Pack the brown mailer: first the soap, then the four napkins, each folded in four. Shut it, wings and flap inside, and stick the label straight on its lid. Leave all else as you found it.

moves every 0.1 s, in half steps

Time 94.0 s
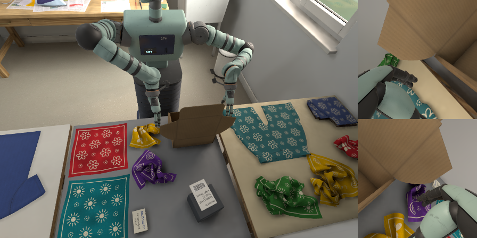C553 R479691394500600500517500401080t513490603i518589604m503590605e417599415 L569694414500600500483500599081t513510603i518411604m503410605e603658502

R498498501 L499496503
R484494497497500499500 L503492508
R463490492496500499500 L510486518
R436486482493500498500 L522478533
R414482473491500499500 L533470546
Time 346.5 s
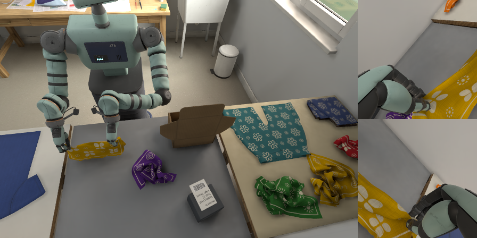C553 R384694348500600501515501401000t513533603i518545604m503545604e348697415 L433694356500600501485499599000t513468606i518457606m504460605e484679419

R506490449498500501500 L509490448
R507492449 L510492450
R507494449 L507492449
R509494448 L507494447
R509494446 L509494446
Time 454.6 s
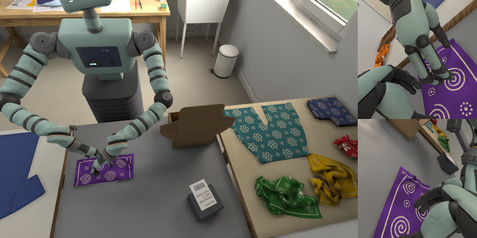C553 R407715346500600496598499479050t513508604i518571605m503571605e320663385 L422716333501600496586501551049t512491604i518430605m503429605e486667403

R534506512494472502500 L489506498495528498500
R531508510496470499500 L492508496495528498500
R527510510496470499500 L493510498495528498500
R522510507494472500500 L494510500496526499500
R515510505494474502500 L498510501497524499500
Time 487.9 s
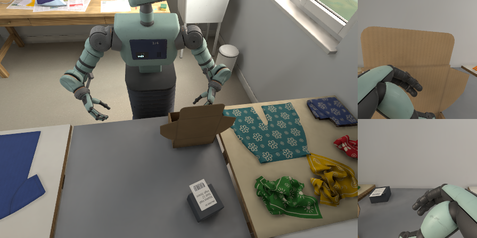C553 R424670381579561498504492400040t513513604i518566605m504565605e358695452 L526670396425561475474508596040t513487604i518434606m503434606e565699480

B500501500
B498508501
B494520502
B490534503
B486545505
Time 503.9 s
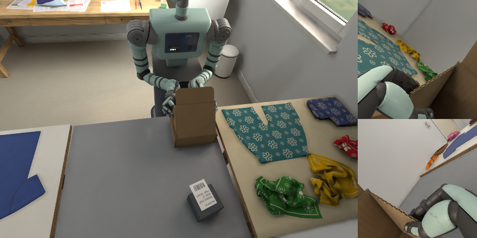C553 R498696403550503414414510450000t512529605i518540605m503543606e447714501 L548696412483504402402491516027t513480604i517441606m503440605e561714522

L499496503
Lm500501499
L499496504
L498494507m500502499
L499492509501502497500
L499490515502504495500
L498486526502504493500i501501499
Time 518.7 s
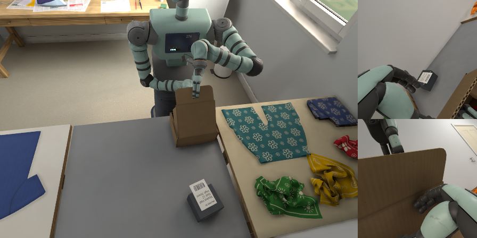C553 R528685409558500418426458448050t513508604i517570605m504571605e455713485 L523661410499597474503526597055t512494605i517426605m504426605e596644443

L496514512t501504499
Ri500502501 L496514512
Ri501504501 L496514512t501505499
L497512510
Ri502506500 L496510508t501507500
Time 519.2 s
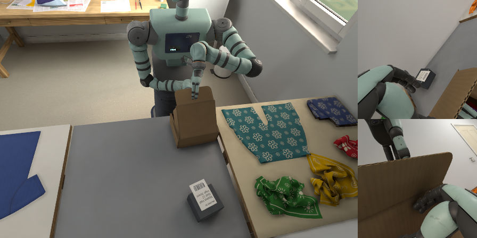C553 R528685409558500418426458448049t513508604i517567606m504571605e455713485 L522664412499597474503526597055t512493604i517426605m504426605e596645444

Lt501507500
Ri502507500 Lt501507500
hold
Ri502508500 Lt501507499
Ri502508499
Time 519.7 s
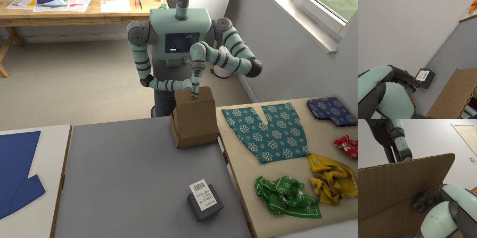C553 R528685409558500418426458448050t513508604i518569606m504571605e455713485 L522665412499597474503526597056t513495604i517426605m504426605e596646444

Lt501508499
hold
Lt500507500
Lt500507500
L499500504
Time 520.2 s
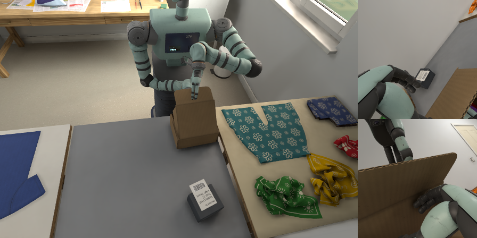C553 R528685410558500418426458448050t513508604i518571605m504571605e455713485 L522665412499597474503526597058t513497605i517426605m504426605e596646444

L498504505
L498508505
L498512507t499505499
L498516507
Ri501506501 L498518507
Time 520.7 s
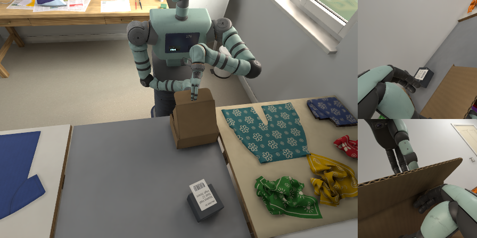C553 R528685409558500418426458448050t513508604i518571605m504571605e455713485 L522667413499597474503526597058t513497604i517426605m504426605e596648444

L498518505
L498518505
Ri501504500 L499518503t500504500
L499514503
L499508503
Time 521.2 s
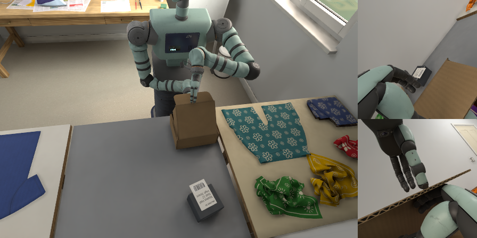C553 R528685409558500418426458448051t513508604i518572606m504571605e455713485 L522672413499597474503526597060t512499604i517426605m504426605e596651445

Ri501503499 L501504502t500502500
Lt500501500
Ri501502499
Ri501502500 Lt500500499
L498500501
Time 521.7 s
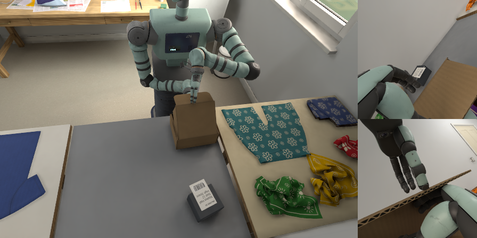C553 R528685409558500418426458448051t513508604i518572605m504571605e455713485 L522673413499597475503525597060t513498604i517426605m504426605e596652445

Ri501501500 L499502498t499499500
Ri501501500 L501502496
R499496503 L501504491t500498501
R499498503i501501500 L502506489
R498498505i501500500 L505506490t500495500
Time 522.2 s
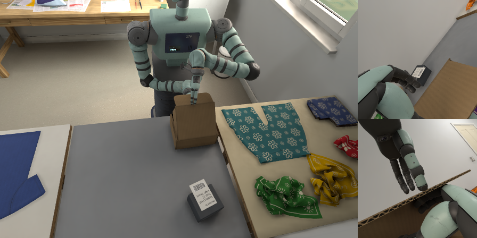C553 R528685409558499418426458448051t513508604i517572605m504571605e455713485 L522673411499597475503525597063t513501604i517426605m504426605e596652445

R498498507 L503506490t500493500
R498500507 L502506493t499492500
R499502509 L501506496t499492500
R497504510i502499501 L501504496t499492500
R496506512 Lt499493501
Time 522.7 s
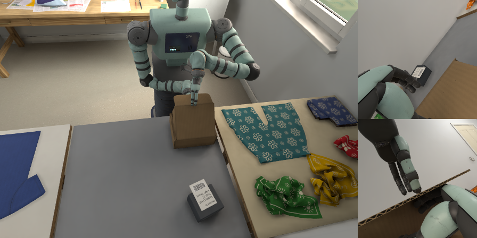C553 R527687410558499418426458448051t513508604i518572606m504571605e454713486 L523674410499597475503525597058t513496604i517426605m504426605e597653446

R493512517 Lt499494501
R493514517
R495508510i499499500
hold
Ri499500499 Lt499500500
hold
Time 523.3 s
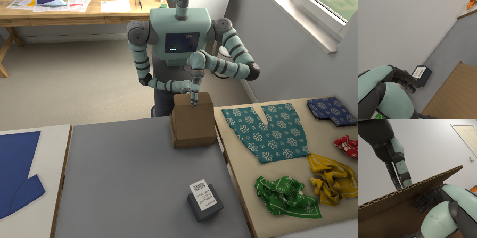C553 R526689413558500418426458448050t513508604i518570606m504571605e452714488 L523674409499597474503526597054t512493605i517426605m504426605e597653446

Lt500501500
Lt500502500
R494504508 L500496500
R490512518e491502522 L500494500t500502500
R481516526e492502549 L501490502
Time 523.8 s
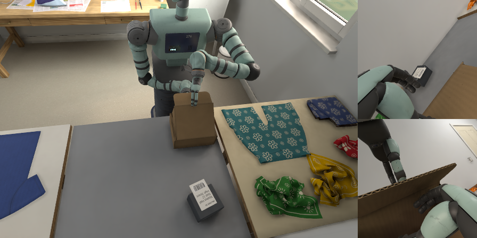C553 R525691415558500418426458448050t513508604i518571605m504571605e451714490 L523674409499597474503526597056t513495605i517426605m504426605e597653446

R472516529501500502500e501498589 L499488503
R459514523501500504500e492496587 L499490503502500499500t499502499
R448508516502500506500e470496553 L499494503506500500500
R441502508502500506500e452498527 L497496499511498500500
R437500503502500506500 L497496497513498500500t500502500
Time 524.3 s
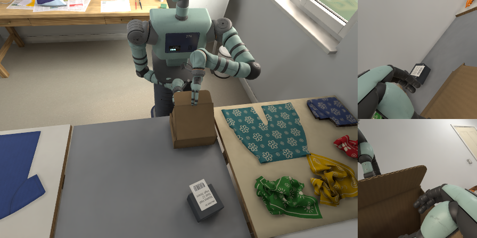C553 R514694419558504419428456446050t513508604i518571605m504571605e445713507 L523672409499598479502521598057t512496604i517426605m504426605e596651445

R436498499507500514500 L499496496513498500500t500500501
R435496495510500524500 L499496496513498500500
R435494497512500530500 L499498496513496500500
R439492496515500531500 L498498494513496500500
R447492495515498531500e471490519 L500500494513498500500
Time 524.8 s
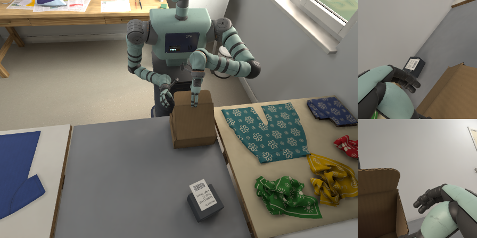C553 R495694418555528421441446440050t513508604i518571605m504571605e431711513 L522673408500600493499507600058t512496605i517426605m504426605e595648444

R458494496515498531500e475492509 L499500492513498500500
R468494492515500531500e478496491 L500500494510498499500
R473494488516500533500 L499500496506498500500
R476494487514500533500 L499500498
R480494484513500531500 L500498500502500499500t501500499
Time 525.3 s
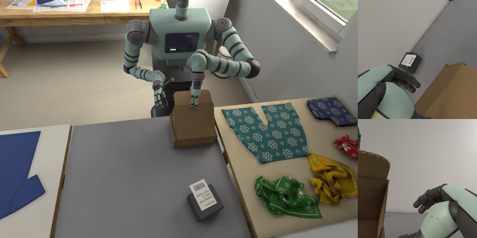C553 R486694415544553427459440431050t513508604i518571605m504571605e424710510 L522673406500600500498500600058t512496605i517426605m504426605e594647443

R483494481515500531500
R483494476516498533500
R487494475516498533500
R489494474516500533500e509508442
R491494474515500531500e515506440
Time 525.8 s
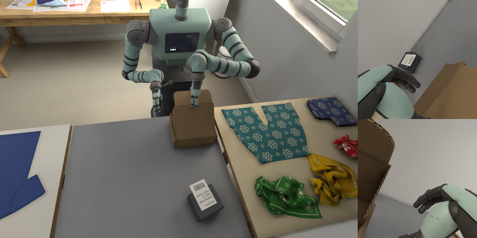C553 R482694408527572436476440423050t513508604i518571605m504571605e424711497 L522673406500600500498500600058t513496604i517426605m504426605e593647443

R495494472515498531500
R497494473516498533500
R500496475516500533500
R500496477514496529500
R503494478513490525500
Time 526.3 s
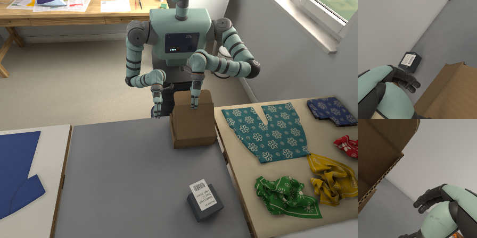C553 R480694400503586449497449414050t513508604i518571605m504571605e432712483 L522673406500600500498500600058t513496604i517426605m504426605e593647443

R503494480509482520500 Lt500500501
R502496482507474514500e468484458
R502496489505478507500
R501496496 Lt499500500
hold
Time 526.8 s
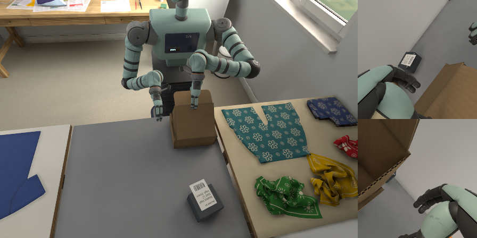C553 R481694397503588453515453413050t513508604i518571605m504571605e428709474 L522673406500600500498500600057t512496605i517426605m504426605e593647443

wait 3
L501498504
Lt500501500
hold
hold
R502496493502486506500
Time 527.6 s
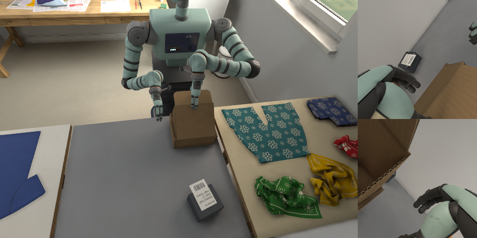C553 R481694397503588453516453413050t513508604i518571605m504571605e428709474 L523673406500600500498500600057t513495605i517426605m504426605e594647443

R505496483505472509500
R505496479505466509500 L501496502
R505496479506466511500
R506494481508468510500
R508492480507468508500
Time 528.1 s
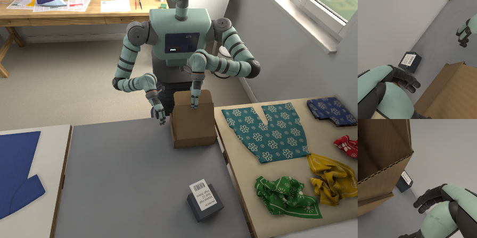C553 R483694391507592461546462420050t513508604i518571605m504571605e418702464 L523673406500600500498500600058t513496605i517426605m504426605e594647443

R508492480505466509500
R508494480506466511500
R508494480508466510500
R510494480507468508500
R512494479505468509500
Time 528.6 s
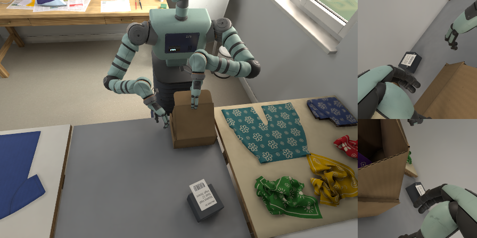C553 R485693385510595469572472437050t513508604i518571605m504571605e410691452 L523673406500600500498500600058t513496605i517426605m504426605e594647443

R512496479505466509500
R512496479506466511500
R512496481508468510500
R516494480507468508500
R519496476505468509500
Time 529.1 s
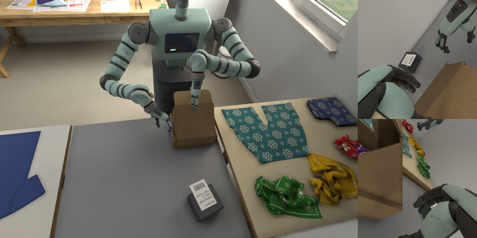C553 R489693379510597478591482462050t513508604i518571605m504571605e411681441 L523673406500600500498500600058t512496605i517426605m504426605e594646443

R523498475506468511500 Lt500500499
R529500475506466511500
R538500474505466509500
R541500473505468509500 Lt500500501
R545502478506468511500
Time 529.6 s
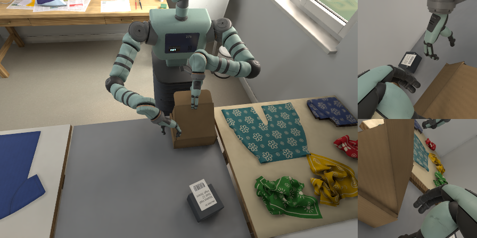C553 R498694371506599486599493492050t513508604i518571605m504571605e423673429 L523673406500600500498500600058t513496604i517426605m504426605e594646443

R549504483506468511500
R547504490506468511500
R547504496505470509500
R548506504502482506500 Lt500500499
R548508511
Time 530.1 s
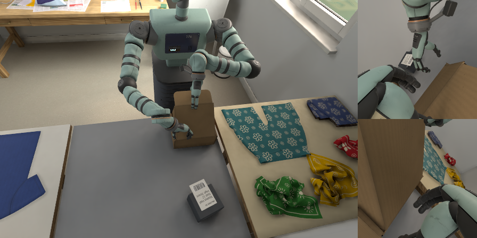C553 R511697369501600492599500516050t513508604i518571605m504571605e441666421 L523673406500600500498500600057t513496605i517426605m504426605e594646443

R549510519
R550512523
R543512521
R531508517
R517502511
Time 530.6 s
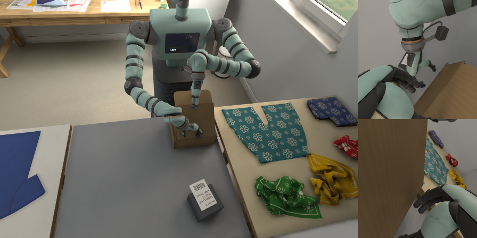C553 R522700374501600491599500515050t513508604i518571605m504571605e448668422 L523673406500600500498500600057t513496604i517426605m504426605e594646443

hold
hold
hold
R499496503500498500500 Lt500501500i500497500m500499500
Lt500510500i500488498m500493500
Lt498521496i500476492m500482496
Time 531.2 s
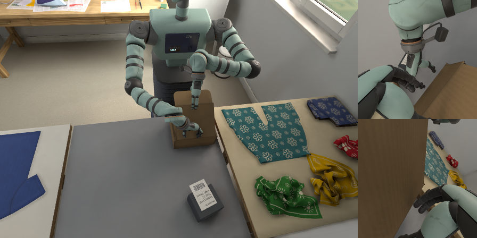C553 R523700374501600492599500516050t513508604i518571605m504571605e449668422 L523673406500600500498500600067t513500604i517419604m504422605e594646443

Lt500530489i500472488m500473491
R499498503 Lt503527486i500476487m500473489
Lt500517488i500485490m500482491
Lt500507493m500488493
Lt499503496
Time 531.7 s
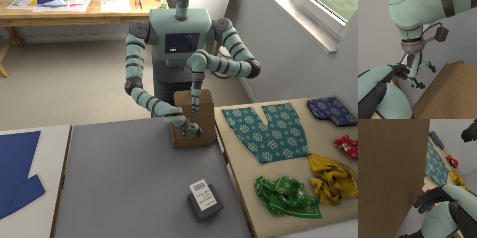C553 R522701374501600491599500516050t513508604i518571605m504571605e449668422 L523673406500600500498500600081t513530590i517390590m503391593e594646443

hold
Lm500499499
R499500504
R498502507
R498502507
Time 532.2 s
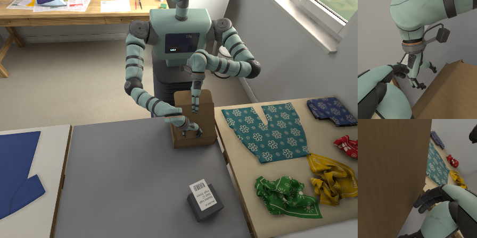C553 R522701375501600491599500516050t513508604i518571605m504571605e448668422 L523673406500600500498500600081t513531589i517390589m503389591e594646443

R500500506
hold
hold
hold
L499502504
L499508504
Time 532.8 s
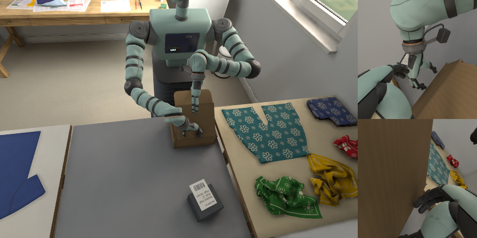C553 R522702375501600491599500516050t513508604i518571605m504571605e448669422 L523674406500600500498500600081t513531589i517390589m503389591e594647443

L500514506
L498520507
L499522504498500501500
L499522504e500532506
L501520502496500499500t500500501
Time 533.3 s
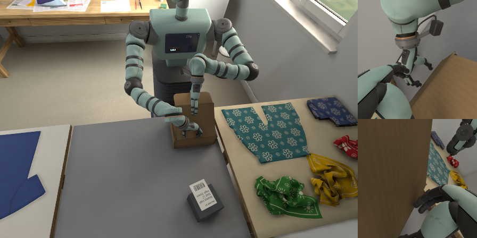C553 R522702375501600491599500516050t513508604i518571605m504571605e448669422 L523679407500600500498500600081t513532588i517390589m503389591e594652444

L500518500494500500500
L499516498492500501500
L501514497491500499500t499499501
L501510497489500500500t498499501
L501508496489500500500
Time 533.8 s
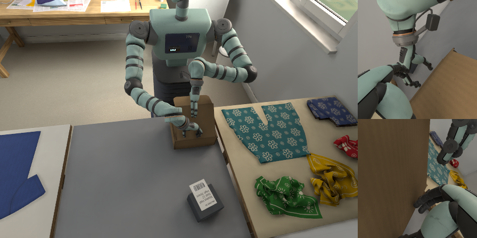C553 R522702375501600491599500516050t513508604i518571605m504571605e448669422 L523684406500600492498508600081t513531589i517390589m503389591e594657446

L501506496489500500500t499499500
L501506497489500500500t499499500
L501504497489500500500
Ri500499501 L501502496489500500500
L501502496492500501500
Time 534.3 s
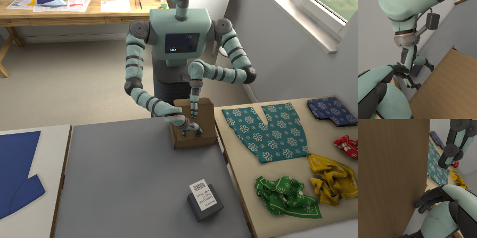C553 R522701375501600491599500516050t513508604i517570605m504571605e448669422 L523685405501599484498516599081t513531588i517390589m503389591e595660447

L501502497494500500500
hold
hold
R499500503500500500500 Lt499499502
hold
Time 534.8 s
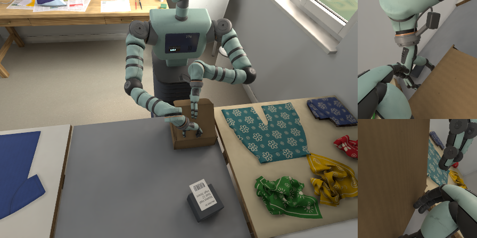C553 R522701375502600491599500516050t513508604i517570606m504571605e448669422 L523686404501598482498518598081t513531588i517390589m503389591e595661447

Ri501500499
L502498499494498500500
L503498497487496500500
Ri501500500 L505496496483494500500t498499501
L506496498478492499500
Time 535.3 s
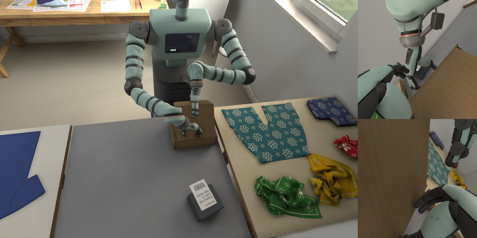C553 R522702375502600492599500516050t513508604i517571605m504571605e448669422 L524686403502596473494527596081t513531589i517390589m503389591e595662448

L506496498474494498500
L504496499473494497500t498499500
L506496498473494497500
L506496498474494498500
L504494499474494498500
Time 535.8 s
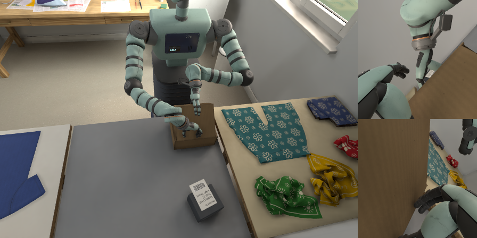C553 R522702375502600492599500516050t513508604i517571605m504571605e448669422 L525685402505588452490548587081t513531588i517390589m503389591e594667450

L504494499473494497500
Ri502499501 L504496499473492495500t499499501
L504494499473492497500e494506502
L504494501475494496500
L504494501475494494500
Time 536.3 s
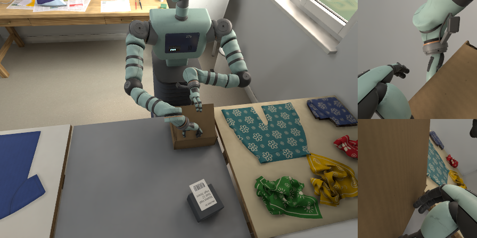C553 R522701375502600491599500516050t513508604i518571606m504571605e448669423 L526684401511576436487565575081t512531588i517390589m503389591e593670451

L504496499473494495500
L502494499475494496500
Ri501499500 L502494499480494497500
L502496499484496497500
L502496499490498497500t500499502
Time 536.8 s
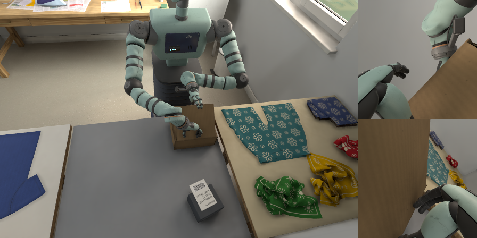C553 R522701375502600492599500516050t513508604i518571606m504571605e448669423 L527682401518561423486579559081t512531588i517390589m503389591e591674452

Ri501499499
hold
hold
R499496503 Lt499500500
R490488501
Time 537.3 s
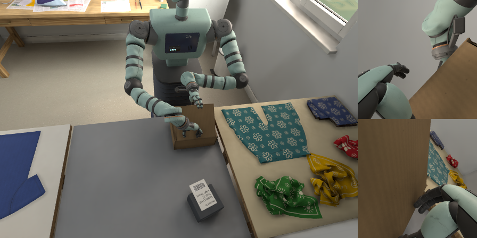C553 R522701375501600492599500516050t513508604i518570605m504571605e448669423 L527682401518561423486580559081t513531590i517390589m503389591e590674452

R479480501
R462474507i500500501
R451470517
R451468530i499501500
R459466540
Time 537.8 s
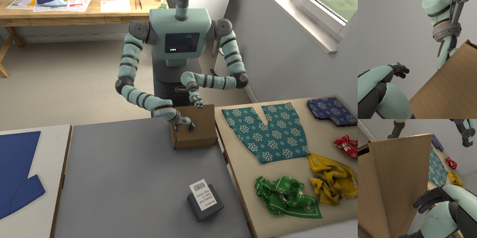C553 R511694379501600491599500516050t513508604i518570605m504571605e437668423 L527682401518561423486580559081t512531589i517390589m503389591e590674452

R471464544 Lt501500500
R480462545 Lt501500499
R488468538
R493474530
R498484518
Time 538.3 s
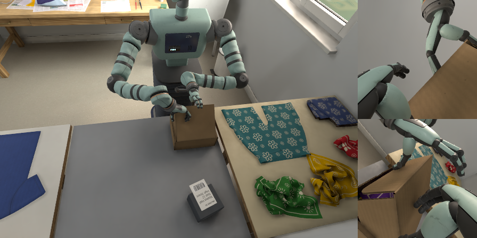C553 R507687388501600491599500516050t513508604i518571605m504571605e427666424 L527682401518561423486580559081t512531588i517390589m503389591e591674452

Lt501500500
hold
Lt502500501
hold
Ri500500501
hold
R499500504 L501500502
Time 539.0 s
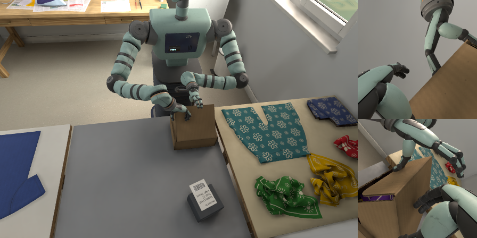C553 R507686389501600491599500516050t513508604i517571606m504571605e427666424 L527682401518561423487580559081t513531589i517390589m503389591e591673452

R500504506 L499502503496500499500
R499506509i501500500 L499504504491500499500e499496496
R500508511 L499506509489500500500
R500508511 L498508511489500498500t501500500
R498510511 L498512511486500496500
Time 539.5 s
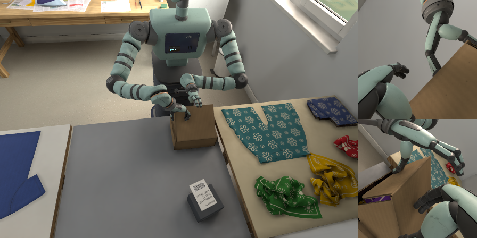C553 R507688391502600491599500516050t513508604i517570606m504571605e426668425 L527684402519554418488584553081t513531589i517390589m503389591e590674452

R498512513 L498514513484500497500
R498512513e503516508 L498516513484500497500
R500512513i502500499 L498516513484498497500e495524515
R500514513 L498516513484498497500e493528517
R498514511 L498518513484500497500e495524515
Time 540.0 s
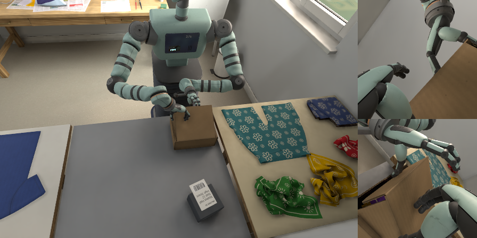C553 R506691393502600491599500516050t513508604i517570605m504571605e425671427 L526689405521543412490590542081t513532589i517390589m503389591e589680455

R497510510i502500500 L498516511484500497500e494518513
R499508509 L496510508487500498500e496516512
R500506506 L498506505493500498500t500499501
hold
Ri501500501
L501496502498500501500
hold
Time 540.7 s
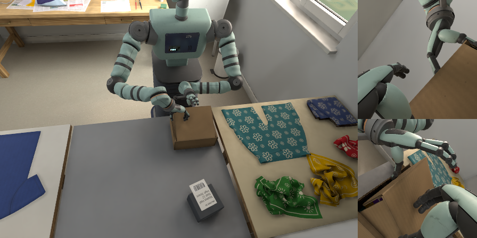C553 R506694394502600492599500516050t513508604i518571605m504571605e424673428 L525691407522535409492594534081t513531589i517390589m503389591e588684458

hold
hold
Le503504503
L501492504
L501488508e503508508
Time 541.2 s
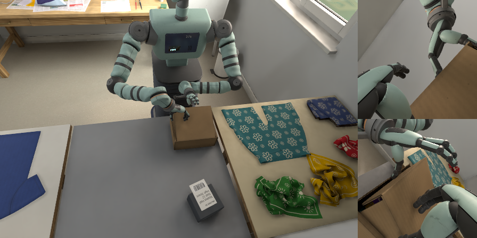C553 R506694394502600492599500516050t513508604i518571606m504571605e424673428 L526691407521534409492594534081t513531589i517390589m503389591e588685459

L501486515
R501500504 L500484519
R499502504 L500480523
R499502504 L500480525500500500500
R500504506 L503482522509504501500
